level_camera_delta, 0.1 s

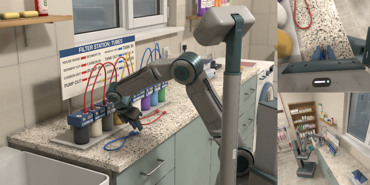R -18 588 1576, 38 83 40, 73 0 -69, 24. Base. Camera 1523, -1 26 96, 100 2 0

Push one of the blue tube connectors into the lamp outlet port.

R501513502499500500500 B500500500
